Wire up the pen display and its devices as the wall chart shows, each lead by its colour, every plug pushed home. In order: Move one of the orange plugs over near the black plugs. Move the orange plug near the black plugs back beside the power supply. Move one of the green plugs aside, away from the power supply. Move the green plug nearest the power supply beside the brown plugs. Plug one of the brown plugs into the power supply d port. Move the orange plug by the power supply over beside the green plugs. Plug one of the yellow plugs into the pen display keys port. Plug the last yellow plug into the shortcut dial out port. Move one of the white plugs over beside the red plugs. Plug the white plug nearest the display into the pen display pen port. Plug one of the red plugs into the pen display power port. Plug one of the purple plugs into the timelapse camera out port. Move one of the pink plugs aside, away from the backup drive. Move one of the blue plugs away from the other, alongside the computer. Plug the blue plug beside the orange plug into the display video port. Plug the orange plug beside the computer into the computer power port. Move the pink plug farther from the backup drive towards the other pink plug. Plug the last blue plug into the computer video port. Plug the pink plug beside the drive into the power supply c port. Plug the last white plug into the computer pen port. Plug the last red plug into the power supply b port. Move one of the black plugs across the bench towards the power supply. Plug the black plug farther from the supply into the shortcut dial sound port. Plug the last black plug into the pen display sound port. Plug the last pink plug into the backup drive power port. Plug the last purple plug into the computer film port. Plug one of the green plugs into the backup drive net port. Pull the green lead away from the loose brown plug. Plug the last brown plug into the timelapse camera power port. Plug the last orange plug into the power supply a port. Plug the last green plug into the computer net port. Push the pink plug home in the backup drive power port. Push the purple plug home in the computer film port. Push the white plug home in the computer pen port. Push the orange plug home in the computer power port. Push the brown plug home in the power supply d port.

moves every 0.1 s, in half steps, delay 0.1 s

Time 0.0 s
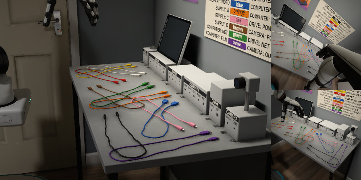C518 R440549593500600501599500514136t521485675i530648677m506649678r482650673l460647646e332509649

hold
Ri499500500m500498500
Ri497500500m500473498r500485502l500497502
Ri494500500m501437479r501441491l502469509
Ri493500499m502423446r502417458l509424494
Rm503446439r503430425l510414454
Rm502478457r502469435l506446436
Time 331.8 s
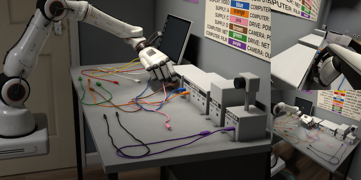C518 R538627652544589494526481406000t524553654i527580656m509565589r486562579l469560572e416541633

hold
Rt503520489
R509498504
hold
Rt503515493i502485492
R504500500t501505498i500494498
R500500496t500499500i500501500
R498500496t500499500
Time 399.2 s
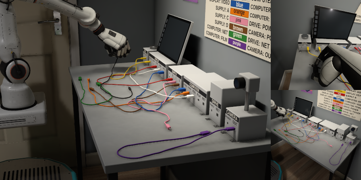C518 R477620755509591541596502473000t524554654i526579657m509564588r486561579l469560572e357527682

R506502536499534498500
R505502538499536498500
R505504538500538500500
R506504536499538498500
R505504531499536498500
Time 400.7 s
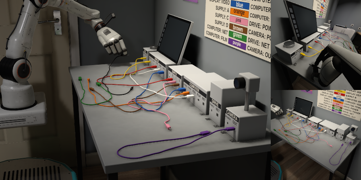C518 R483623772543590510538493408000t525553655i526579657m509564588r486561579l469560572e381536715

Rt504514493i503486491m500500499r499501499l500500499
Rt503510496i502490494r499502498
Rr500501499
R499498494m500500501l501500501
Rr500500501
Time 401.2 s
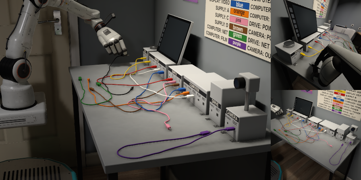C518 R483623772542590511539493408000t526553655i526578657m509564587r486562578l468560571e381536715

hold
hold
R502500504497516499500
R506502511495532498500
R506506515494536497500t502511495i502490494
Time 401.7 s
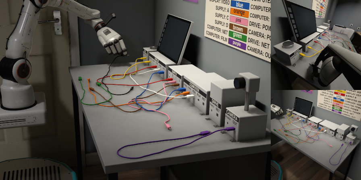C518 R483623772543590506531491405000t526553655i526578657m509564588r486562579l468560572e385540720

R505504513494534497500t502513494i503488493
R502502508496522497500t502515492i503486491
Rt502517491i503484490
Rt503519489i503482488
R498498496500500500500t503516492i503485491r500500499
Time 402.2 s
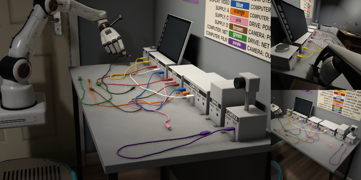C518 R484624774545589494512487401000t526553655i526578657m509564588r486562579l468560572e390546728

Rt502511495i502489494m500500499r500500498l500500499
R504498500501498502500t501510495i501491494r500500499
R537502505505488504500l501500500
R569506510508478507500i502491495m500500501
R568508509508478507500t502512494i502488494r500500501
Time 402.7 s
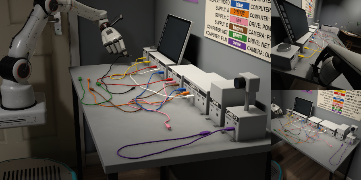C518 R490624775543590498518489402000t526553655i526579657m509564588r486562578l468560571e393548728

R552504508506482506500t502514493i503486492
R537500505505486504500t502516492i503484491
R524498503504490503500t503518490i504483489
R512498501t503520489i504481488
R502498499502498499500
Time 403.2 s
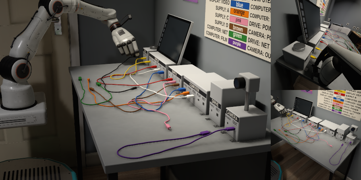C518 R501626778538592507531494405000t526553655i526579657m509564589r486562579l469560572e397549727

Rt502515492i503485491m500500499r499500499
Rt501511495i502489494m500501498r499501498l500500499
Rt501510495i502490495m500500499r500500499
Rl501500500
R501498497m500499501
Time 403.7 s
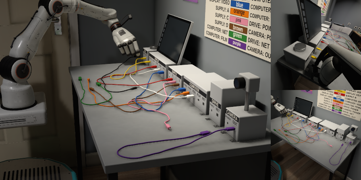C518 R501626778538592507531495405000t526553655i526579657m509565587r486562578l468560571e396549727

R504500498
R506502499
R508502498
R505500497
R504498498
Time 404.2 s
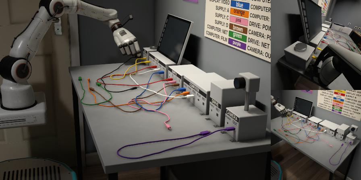C518 R503627778538592507531495405000t526553655i526579657m509564588r486562578l469560571e397550727

hold
hold
hold
R495496498501512502500
R493496499499522503500
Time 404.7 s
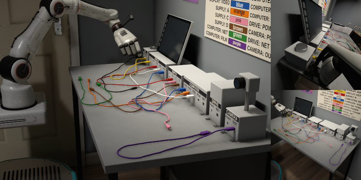C518 R503626778538592506528495404000t526553655i526579657m509564588r486562578l469560571e398551728

R494500501499516503500t501511495i502489494m500500501r499500501l500500501
Rt501513494i502487493
Rt502515492i503485491
Rt501511494i502489494m500500499r500500499
R499498498t502510495i502490495
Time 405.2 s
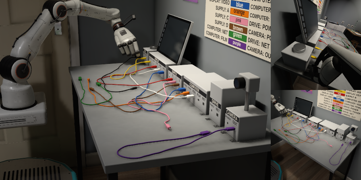C518 R502627778537593503521495402000t525553655i526579657m509564589r485561579l468560572e400554731

R504498498
R509498500m500500501
R509498500
R509498500
Rt502512494i502488493
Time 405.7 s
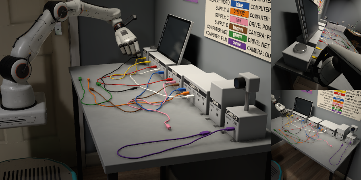C518 R504627778537593503521495402000t525553655i526579657m509564589r485561579l468560572e401555731

Rt503514493i503486492
Rt503516492i503484491
Rt504518490i504482489
Rt504520489i504481488
Rt504521489i505480487
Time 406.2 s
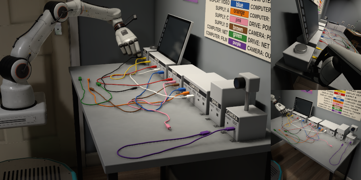C518 R504627778537593503521495402000t525554655i526579657m509564589r485561579l468560572e401555731

hold
hold
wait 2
R499498498
R494498497
hold
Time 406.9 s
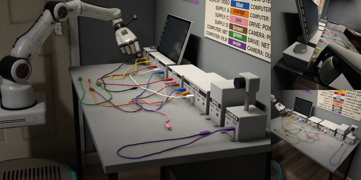C518 R504627778537593503521495402000t525554655i526579657m509564589r485561579l468560572e401555731

R497498495t503517491i503483489m500500499
Rt503513493i503487492m500501498r500501498l501500499
Rt502509496i500490494r500501499
Ri495490494m500501500l501500500
Ri499490494m500500501
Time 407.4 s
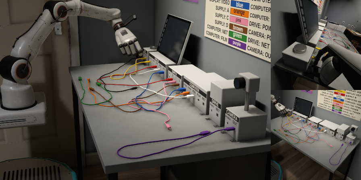C518 R503627778537593503521495402000t524554655i528578657m509565587r486562578l468560571e401555731

hold
hold
hold
Rt502510494i502491495m500499501r500499501
hold
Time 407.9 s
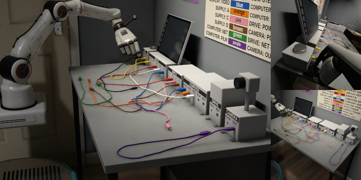C518 R503627778537593503521495402000t526553656i526578657m509565588r486562578l468560571e401555731

hold
R500496500
R501494502
R501494502
hold
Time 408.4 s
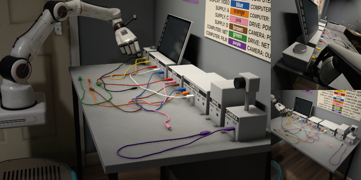C518 R504626778537593503521495402000t526553655i527578657m509564589r486561579l469560572e401555731

hold
R459502488505502497500
R421504479509502495500
R404502477508502493500t501513493i502489494l501500501
R412504479507502496500t501515492i502487493
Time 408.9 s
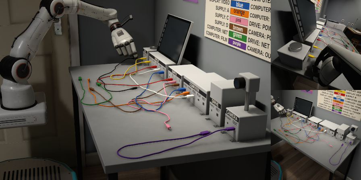C518 R493627776539592507520499402000t526553655i527578657m509564589r486561579l469560572e392545725

R444512485506502499500t501517491i502486492
R477516492504502500500t502519489i503484490
R502518499t502521488i504482489
R514516501t502517490i503485491m500501499r500501499l500500499
R514514501t501513493i501489494m500501498r499501498
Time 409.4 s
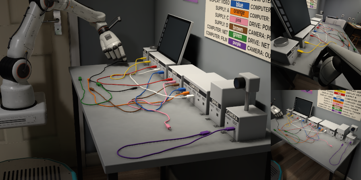C518 R485631774542590510519502402000t526553656i527578657m509564589r486561580l469560572e388542722

R507512501t501512493i502491495
Rt501511494i502492496m500499500r500500499
hold
Rm500500501r500500501l501500501
hold
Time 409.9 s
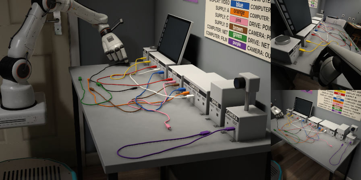C518 R486633775541591510519502402000t526553655i527578657m509564588r486562578l468560571e389543723

Rt500508496i500493497
Rt500503499i500498499r500500499
Rt500499500i500501500m500499500l500500499
hold
Rt500497500i500502500
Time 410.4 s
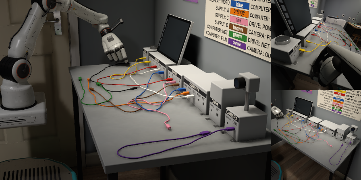C518 R486633775541591510519502402000t526553655i526579657m509564588r486561579l468560571e389543723

R501498497t500497500i500503500
Rt500494500i500507500m500499503r500499502l500499502
Rt499496500i499506500m500499508r500499505l501497507
Rt499498499m500497510r500497510l501498505
Rt499500499m500498510r500498506l502498508
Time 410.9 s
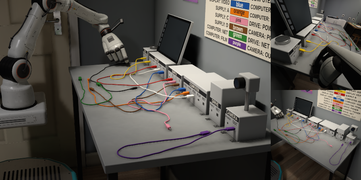C518 R486634774541591510519502402006t526547655i526586657m509562594r486560582l468557575e390543723

Rm499500508l501500505
Rt499500500m499501506r500500503
Rm500501503l500500502
Rm500501502r500500503l500500502
Rr500500503
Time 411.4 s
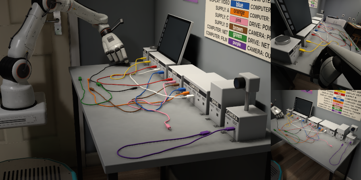C518 R486634774541591510519502402006t524547655i525587657m509561605r486558590l469557582e390543723

Rr500500503l501499502
Rr500499502
R496498497r500499502
R495502498
R495506498
R496510497
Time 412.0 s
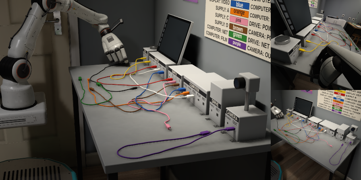C518 R486634774541591510519502402006t524547655i525587657m509562605r486557594l470556584e389543723

R496508497
R496506497
hold
Ri499500500
hold
Rt499502500i499498500
Rt499504501i500496501
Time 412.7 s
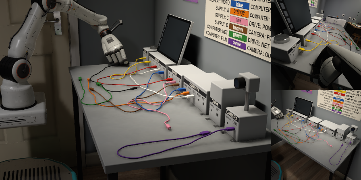C518 R486635774541590510519502402005t525548654i525586656m509562605r486557594l470556584e389543723

hold
R499504498t499503501i500496501
Rt500503500i501495500
Ri501495500
Rt500499500i500499500
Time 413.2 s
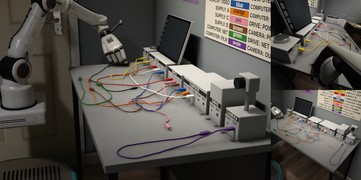C518 R485635774541591510519502402000t525552655i526580657m509562605r486557594l470556584e389543723

Rt500506497i501494497m500500498r500500498l501500499
Rt501514493i502487492m500500495r500500496l501500496
Rt502520490i503482489r500500496
Rm500500495r500500496l501501496
Rt503519491i503481489m500500496r500500496l501501496
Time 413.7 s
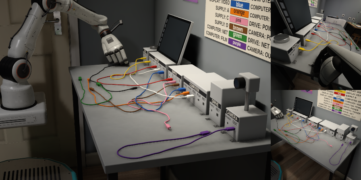C518 R485635774541591510519502402000t525554653i531579656m509562600r486557589l470556580e389543723

Rm500500496r500500496
Rm500500496r500501496l500501497
Rt504519490m500500496r500501496l500501497
R502500499499500498500m500500496r499501496l500501497
R523482506492502498500m500500496r499501496l500501497
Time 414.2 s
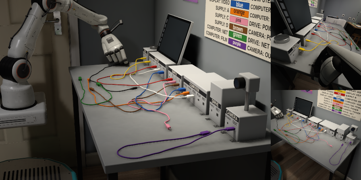C518 R486635774542590510519502402000t524554654i526579657m509562593r486558583l470558575e389543723

R550460512486502496500
R552456513487502498500m500502498r500502498l500501498
R546464509489502497500
R535480506
R530492504498500496500m500500499r499502499
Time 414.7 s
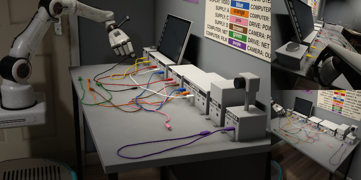C518 R498626777543590500517492402000t524554654i526579657m509564590r486560580l469559572e397552730

R522496504
R515498503t504518491i504482489m500500499
Rt504513494i503486492m500501499r500501499l500501499
Rt503509496i502490494m500501498r500502498
R499496498t503508497i502491495m500500499r500501499
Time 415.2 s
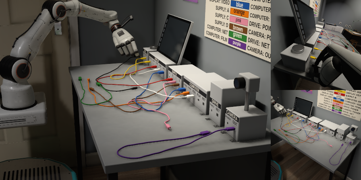C518 R502626778544590500517491402000t524554654i526579657m509565588r486562579l468560571e399554732

hold
Rt502508496m500500501l501499501
hold
hold
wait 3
R504498498
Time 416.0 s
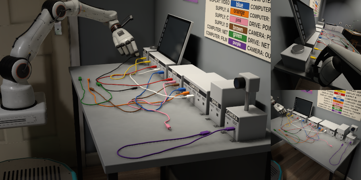C518 R502626778544590500517491402000t525553654i526579657m509565588r486562579l469559572e399554732

R509498500
R512500501
R512498501
R506498499
Rt502509496i502490494m500499501
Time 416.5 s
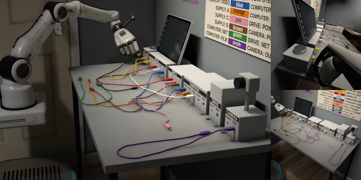C518 R504626779544590500517491402000t525554654i526579657m509565588r486562579l469559572e400556733

Rt502511495i502488493r500500501
Rt503513494i503486492
Rt503516492i503483490
R506496499t503518491i503481489
R513498500t503519490i501480487
R512498501
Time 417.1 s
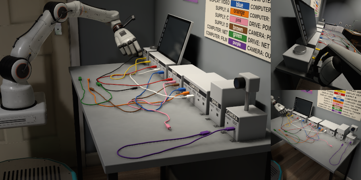C518 R505626779544590500517491402000t524554654i528579657m509564589r486562580l469559572e401557733

hold
R503498501
hold
hold
R507498501
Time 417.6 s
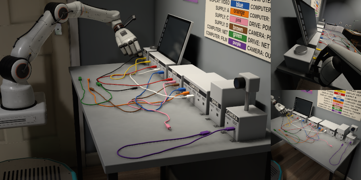C518 R506626779544590500517491402000t524554654i527579657m509564589r486562580l469559572e401557733

R512498501
hold
hold
hold
R513496502
R515496503
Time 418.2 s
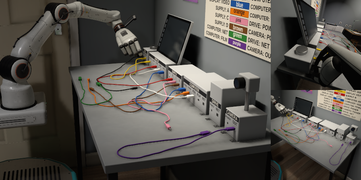C518 R506626779544590500517491402000t523554654i527579657m509564589r486562580l469559572e402558734

R513498502t507519490
hold
hold
R510496501
R513496502
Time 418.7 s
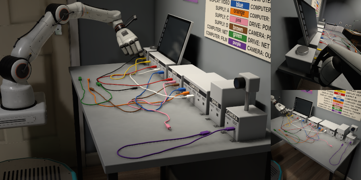C518 R507626779544590500517491402000t523554654i527580657m509564589r486562580l469559572e403559734

Rt504519490i503480488
hold
hold
R504498498t503510495i502489494
R498500496t501500500i500499500
Rt501499500i500501500
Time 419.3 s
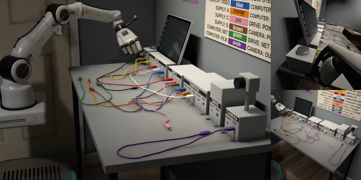C518 R508626779545589500517491402000t523554654i527579657m509564589r486562580l469559572e402558734

Rt501498500i500502500
Rt501498500i500503500
Rt500497500
Rt501495500i499504500m500499506r500497504l501498504
Rm500499508r500498504l500498504
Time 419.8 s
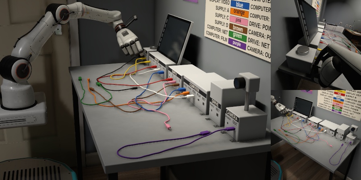C518 R508627779544590500517491402002t523551654i527583657m509564589r486561580l469559572e403558734

Rt501498500m500500508r500497509l501497508
Ri499501500m500500509r500499506l500499505
Rm500499508l501499503
Rr500500503l501500502
Rr500500503l501500502
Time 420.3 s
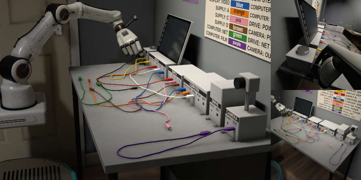C518 R508627779544590500517491402005t524548654i525586657m509562604r486558589l469556580e402558734

Rm500500501r500500503l501500502
R489488497t500499500r500500503l500500503
R465456489504498503500r500499502
R441432479509496504500
R428440459511494503500
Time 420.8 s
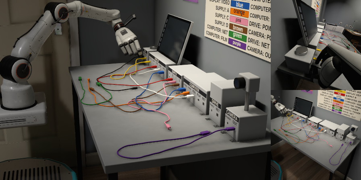C518 R503621778544590502519493402006t524547654i525586657m509561605r486558593l469556584e397550729

R430466438509494504500
R454486411505494504500
R477494390502496504500
R490500380501496502500
R495500382499498503500
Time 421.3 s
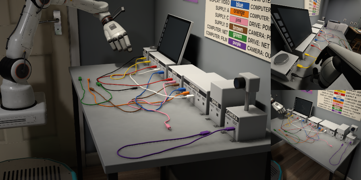C518 R490615757542590511525500403006t524547654i525586657m509561605r486557594l469556584e381533706

R497500381499498503500
R496500379498498501500
R496498379497498499500
R498498378498498501500
R498496378498496501500
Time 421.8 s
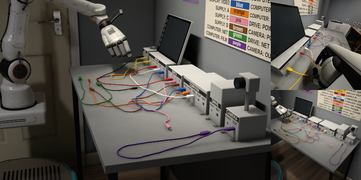C518 R490616725541590513528501404006t524547654i525586657m509561605r486557594l469556584e368528689

R496496379
R497498377497498499500
R498500378497498499500
R497504381497498499500
R498510378496498500500
